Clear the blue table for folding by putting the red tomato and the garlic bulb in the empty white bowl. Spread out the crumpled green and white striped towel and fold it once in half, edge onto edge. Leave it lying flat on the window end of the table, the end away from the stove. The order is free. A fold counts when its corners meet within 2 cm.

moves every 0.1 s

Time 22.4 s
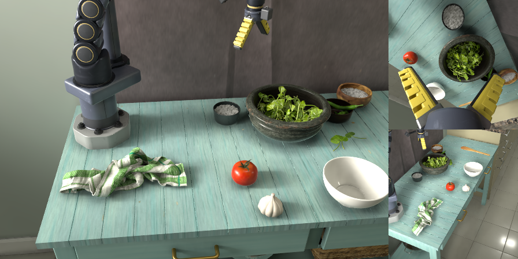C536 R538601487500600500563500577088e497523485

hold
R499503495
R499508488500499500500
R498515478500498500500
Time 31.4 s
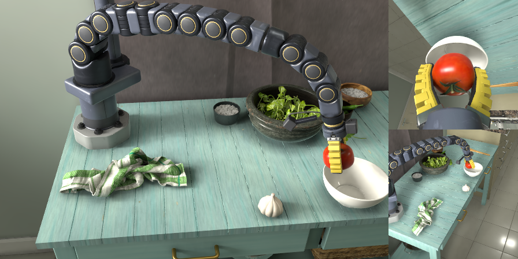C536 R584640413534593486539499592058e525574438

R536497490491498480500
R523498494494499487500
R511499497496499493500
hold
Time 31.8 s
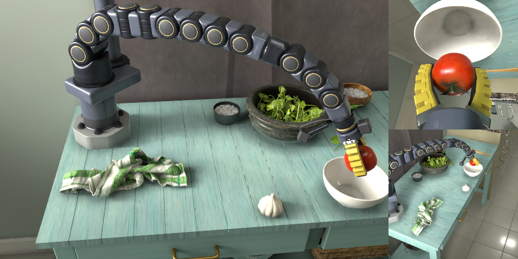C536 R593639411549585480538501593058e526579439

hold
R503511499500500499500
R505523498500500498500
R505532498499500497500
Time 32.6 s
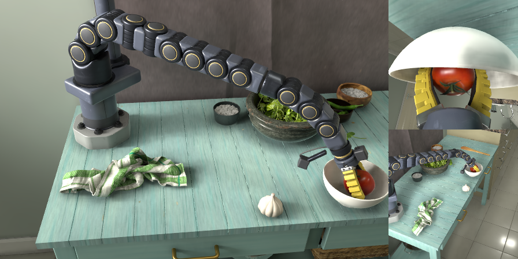C536 R596657410553582479538500593058e527598438

R500513500500500499510
R500507500500500499505
R500502500
hold
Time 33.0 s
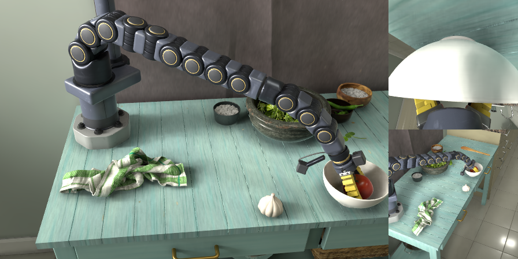C536 R596660410554582479538499593058e526602438

hold
hold
hold
hold
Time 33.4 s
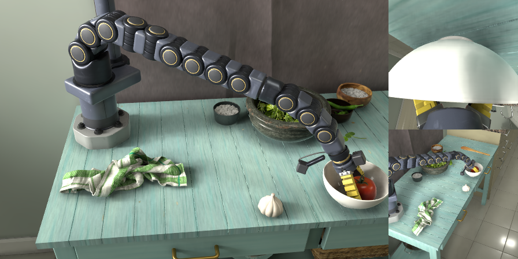C536 R596660410554582479537499593066e526602438

R499498499
R497490500500501502500
R494480502501501504500
R494474504502500504500
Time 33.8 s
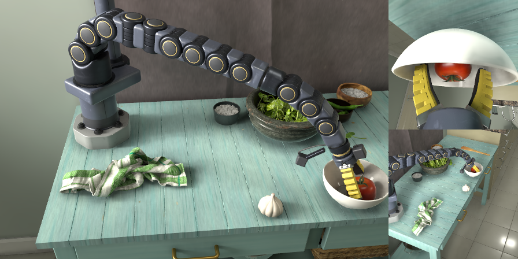C536 R594654410550584479538500592067e527595438

R493470503502500504500
R489464502502500506500
R484461499503500508503
R469477494505501514500
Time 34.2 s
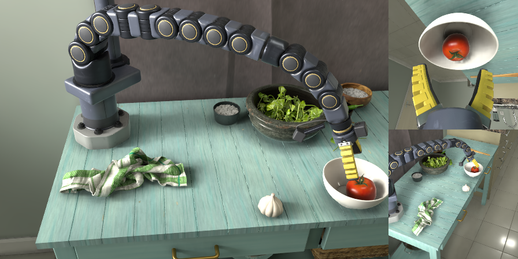C536 R588639410541589483538500592071e525578438

R457492490507501519500
R451503488508501520500
R450507487508502519503
R451508488508502517500
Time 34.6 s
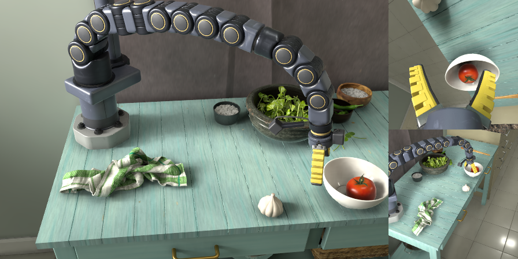C536 R567640405514599493540501591075e521571431

R451509488508501515500
R453509488506501511500
R459508489503501506503
R469505493
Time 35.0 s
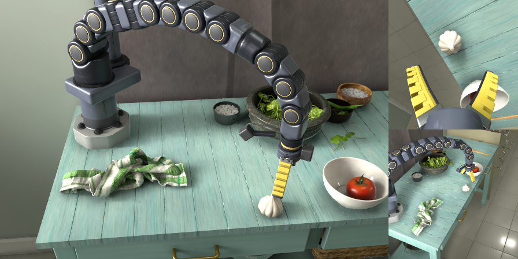C536 R549644401501600500542500591079e514567424

R481503496
R491502497
hold
hold
hold
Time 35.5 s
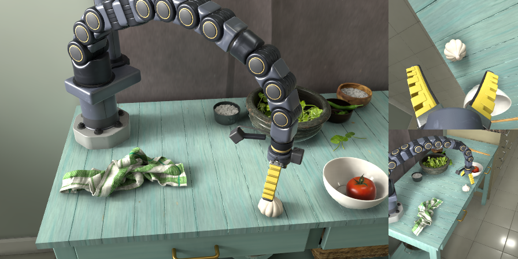C536 R544644400500600500542500591079e511565423

R500509501
R500520501
R499528502
R499533502500500501495
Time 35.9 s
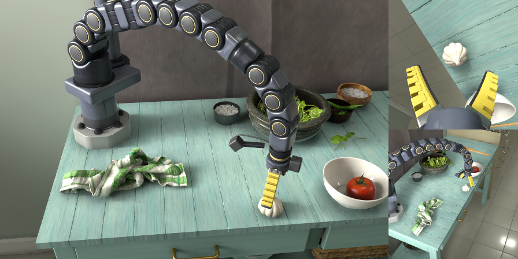C536 R544652400500600500542500591079e512570422

R499531501
R500524500500500500489
R500519500
R500516500500500500472
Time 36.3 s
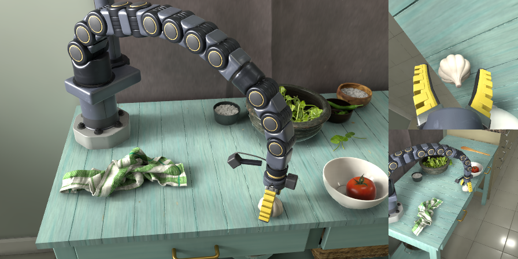C536 R543663400499600500542500591067e514580421

R500508500
R500502500
hold
hold
hold
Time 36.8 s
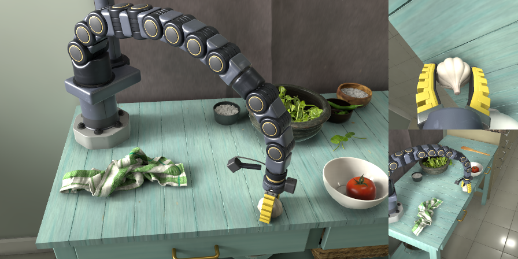C536 R543665400499600500542500591050e514582421

R500492500
R500483500500500499500
R500473501
R500467504
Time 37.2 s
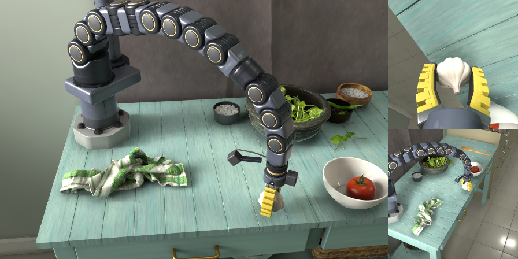C536 R543658401501600500542500591050e513575422

R506464507
R515463509
R530472511499500499500
R543482512498499497500
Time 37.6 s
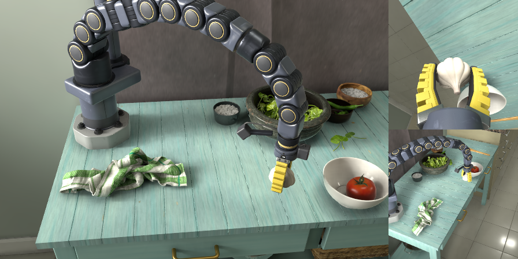C536 R550644404501600500542500591050e515566426

R550489512496498492500
R551493513494498487500
R551495513493499483500
R548496512492499481500
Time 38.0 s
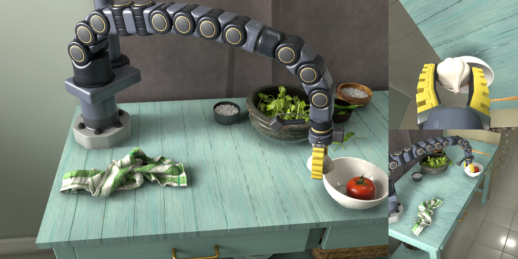C536 R573640410518598492539500592050e523572434

R537495508494499484500
R525496505496499489500
R513498503
R503500501499500498500
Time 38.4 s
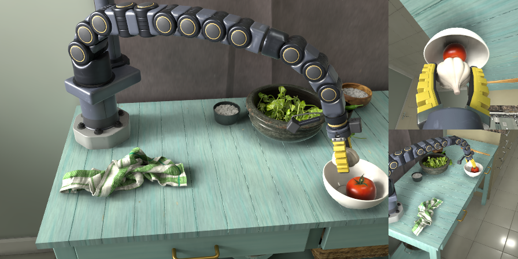C536 R585639413534593486538500592050e525575437

R500500500
hold
hold
hold
R501509500
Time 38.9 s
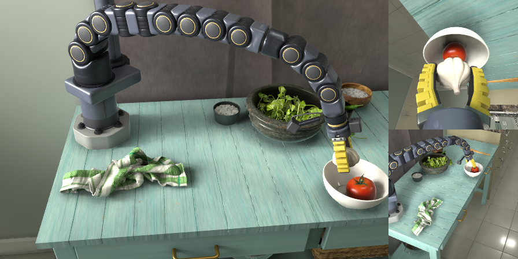C536 R585639413535593486539500592050e525574437

R502520500499499499500
R503526500
R503527500499500499500
R502522501
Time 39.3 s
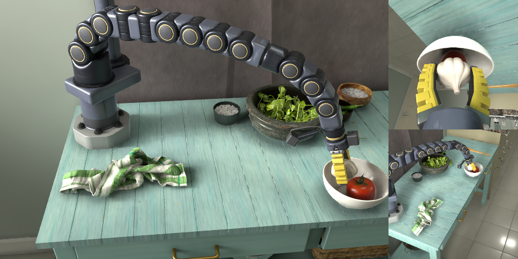C536 R586649413536592485538500592050e526583437

R501517501500500499500
R500514500
R500512499500500500512
R500506500
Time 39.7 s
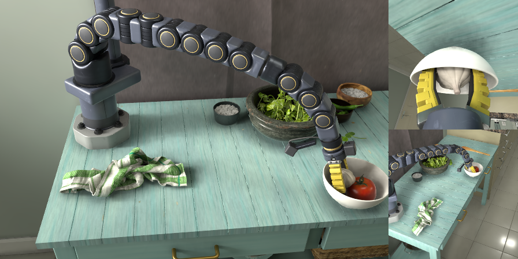C536 R586656413537592485538500592051e526588437

hold
hold
hold
hold
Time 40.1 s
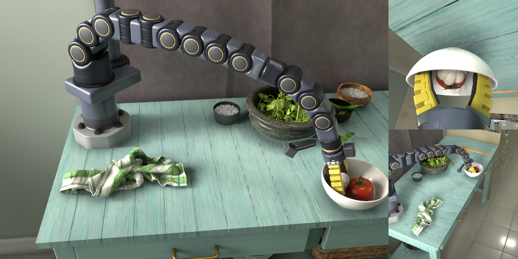C536 R586656413537592485538500592062e526589437

R500497500
R498488501500500501500
R496478501501500502500
R495470502501500503500
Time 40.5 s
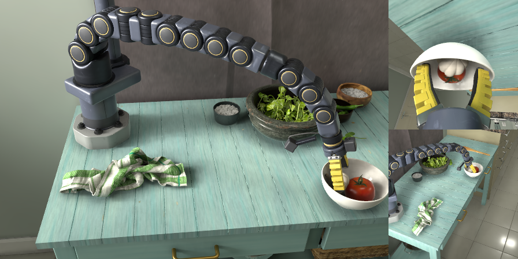C536 R585651414536592485538500592064e526584437

R493466502501500504500
R488461503503499506500
R479461502504499511494
R463473503506497517500
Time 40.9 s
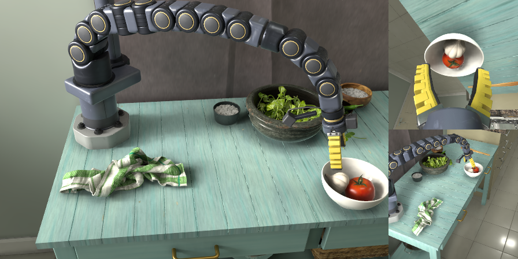C536 R580635414526596489537501593064e524569437

R451489503508495521491
R448499503507494518500
R450501503505494512494
R451502503503495507500
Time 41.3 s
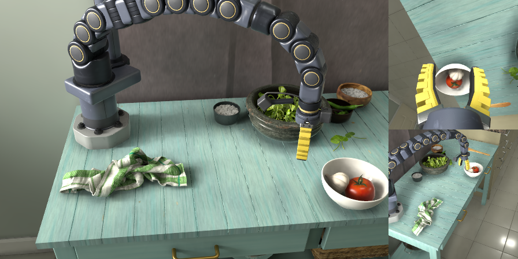C536 R561632416505600498530501595054e517558435

R452502502501495503500
R451502504501495502495e470477496
R449502506501495501500e465479493
R434507507500494502495e456479488
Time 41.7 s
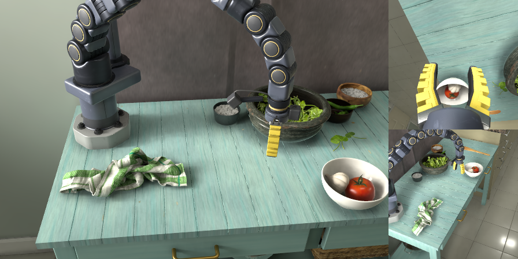C536 R543630418502600501522498598049e508549436

R419512506499493502500e451475486
R408517506498492502497e440476472
R410514519499489502500
R412517533501484500497
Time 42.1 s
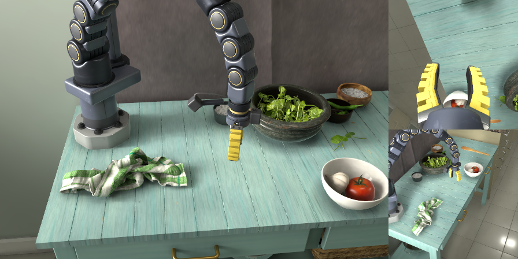C536 R518631412498600497521504598044e496542433

R419518544504480498500
R429514539504482497496
R438509524502488499500
R445506513503491502497
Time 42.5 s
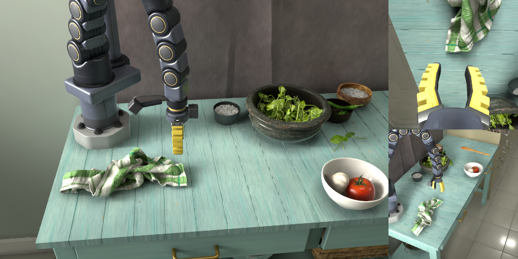C536 R487636425500600500498500600041e474539431

R447506511508492506500
R447506511512492508497
R451505510515492508500
R459505509515494507497
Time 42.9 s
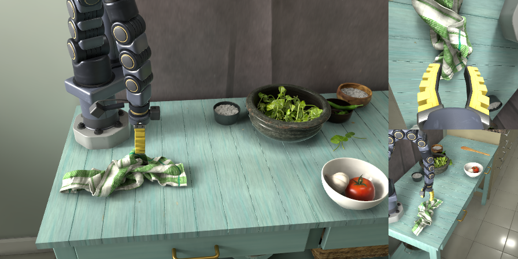C536 R464639430490598516487483598039e459541423

R472503506511496504500
R484501503506498502500
R493501501
hold
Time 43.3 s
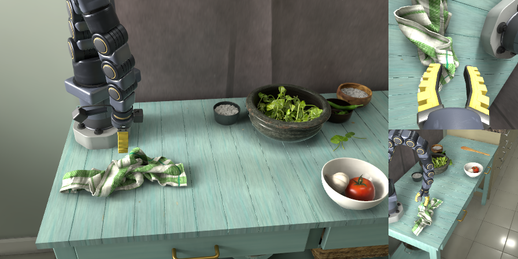C536 R456640432486596526484472595037e452543418

R501500500500500500500
R501500500
hold
R500501500500500500496
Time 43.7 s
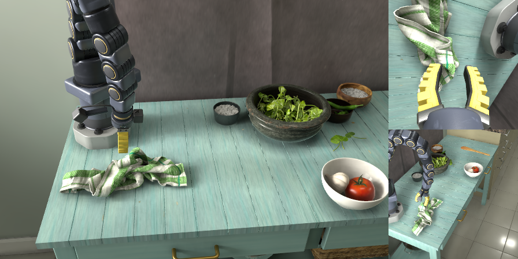C536 R456640432486596526484472595037e452544418

R502510501500501501500
R504522503500502502495
R504527504500502502500
R503525503500502501500
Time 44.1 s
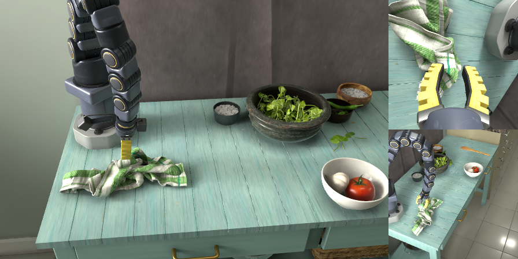C536 R457648433484595526487472595032e459551415

R502521502
R501516501500500500468
R501510500
hold
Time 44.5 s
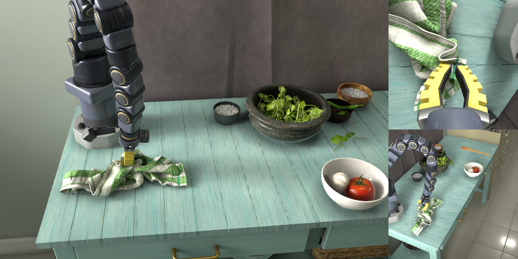C536 R458655434484595527487471595000e464559413

hold
R499499499500499499500
hold
R500500500500499500500
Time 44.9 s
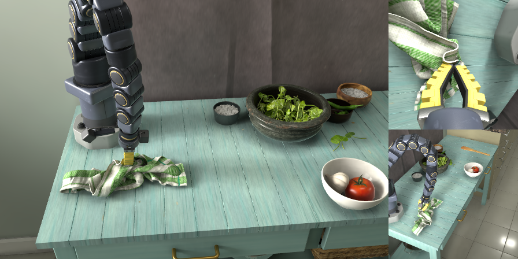C536 R458655433484595527486471595000e463558412

R500500500500499500500
R500499500
R500499500500499500500
R501499500
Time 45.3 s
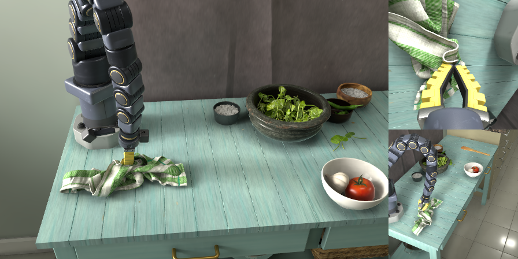C536 R458655434484595526485471595000e464558413

R504493503500500501500
R508485507499501502500
R511481508499502502500
R511482508499502502500
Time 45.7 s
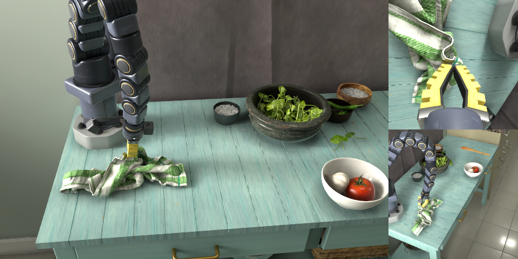C536 R461649436482595525487472595000e466553417

R507488505499501502500
hold
R500500501
hold
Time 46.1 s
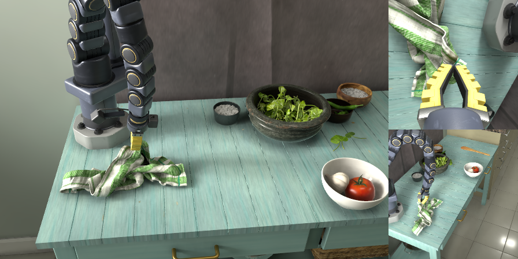C536 R463646437481595525488473595000e467550420

hold
R510498508498504502500
R520496517495509505500
R527495523491513505500
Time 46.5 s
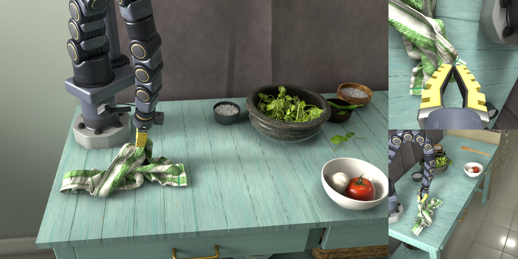C536 R467645441479595523495476597000e473548425

R531494527489515504500
R533495529488516502500
R534498528488516498500
R534501527489517494500
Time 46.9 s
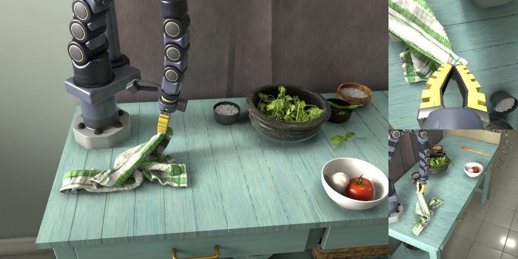C536 R479644451479597511516492598000e489545447

R534504527491518492500
R534507526493518491500
R536509525495518490500
R535509524497518492500
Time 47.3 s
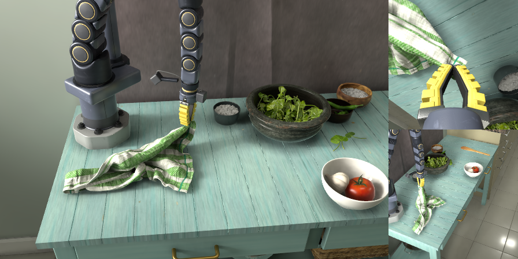C536 R497646464494600501545501589000e497547464

R534509523498517494500
R528508519499514496500
R519506514500510499500
R511502507500505500500
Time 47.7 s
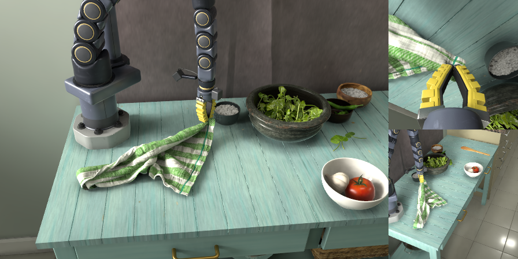C536 R509650473500600500563500578000e503551475

hold
R499500500
R499500500501500500500
hold
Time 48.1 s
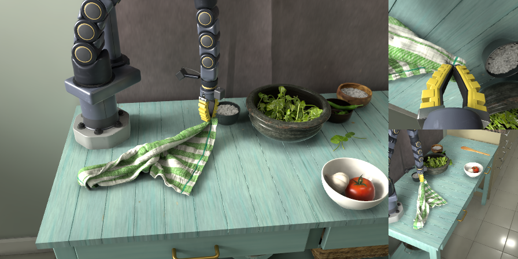C536 R510650473500600500564500577000e503551475

hold
hold
hold
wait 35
R508506499
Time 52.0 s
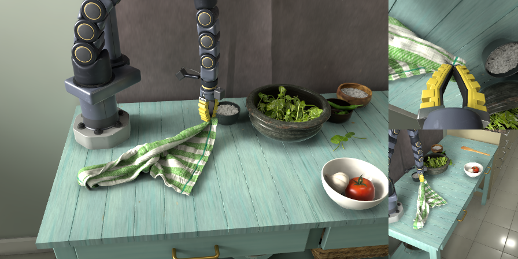C536 R510650473500600500564500577000e503551475

R516511497
R519515497
R521517497
R519517497
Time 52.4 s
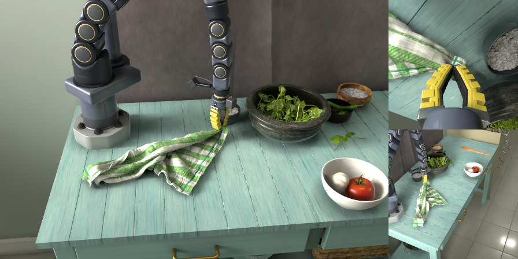C536 R518657472499600500564500577000e509557474

R514516497
R513514497
R509513498500500499534
R505507499
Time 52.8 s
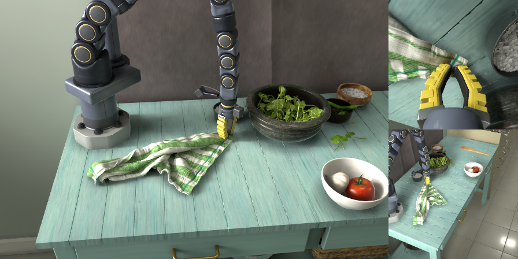C536 R523663471500600500564500577016e514564473

R503501499500499500500
hold
R500497500500499500500
R500487500
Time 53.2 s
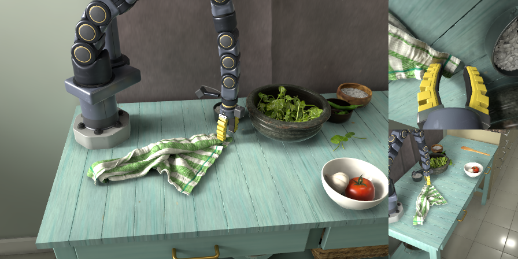C536 R523662471500600500563500578036e514564473

R499475500
R493467497
R484466491500499500500
R472473482500498500500
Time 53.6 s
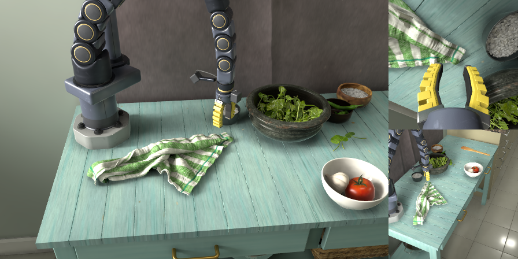C536 R519648468501600500562499579036e507552472

R460483475500498500500
R454489473500498501500
R454489472500498501500
R454491471501497504500
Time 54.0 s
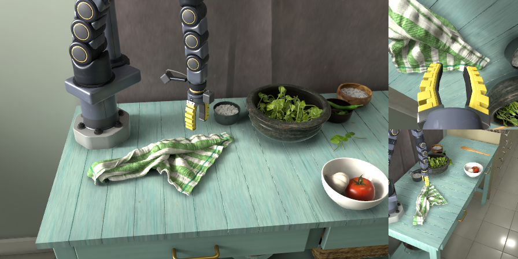C536 R499643456500600501559499580036e495544459

R452492471504497508500
R453494471506498510500
R453496471508498510500
R454498470509497507500
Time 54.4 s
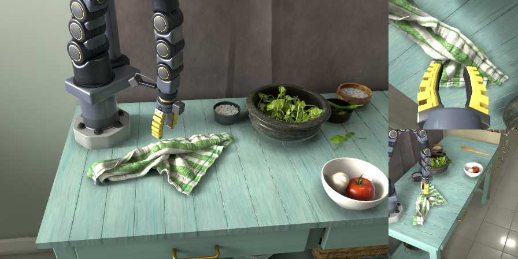C536 R478640443486598512556498583036e482541442

R453499469509497503500
R453501469508498499500
R452502470506498497500
R455503472503498495500
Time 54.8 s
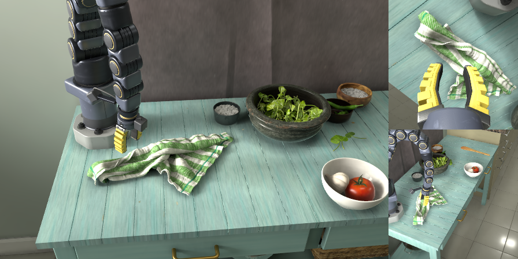C536 R457641430489597522553487584036e461542422

R459503473500498494500
R469502480498498495500
R480501488498499496500
R491501494
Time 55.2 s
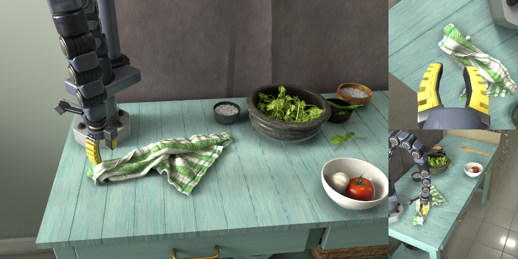C536 R445641422496598520550485585036e442543415

hold
R500500500
hold
R500500500500499500500
R500502502501494499500
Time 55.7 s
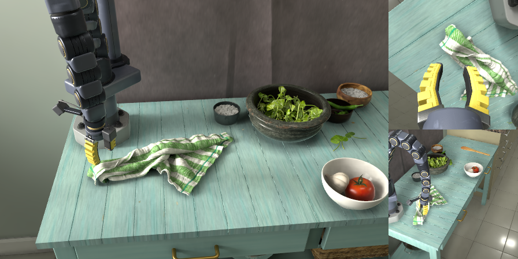C536 R445641422496598520550485586036e441543414

R501504503502489498509
R501508505503481497500
R501511508505473496516
R501512509506469495500
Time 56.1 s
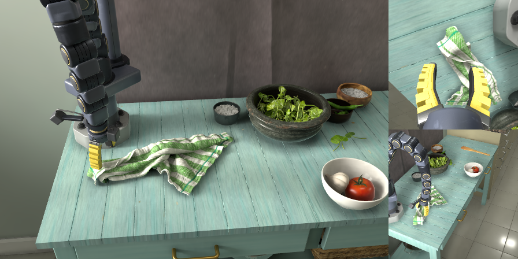C536 R446645424494597524523478595054e442547412

R501512508506468494507
R501512508506468493500
R501513508506469493500
R501513506504476494500
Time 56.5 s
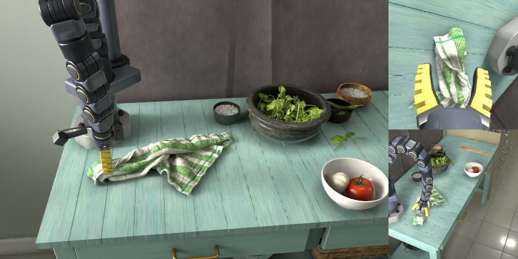C536 R446650428491595529474470592062e443554408

R501513504503484496500
R500517503501492498500
R500522502499497498500
R500521500497500499500
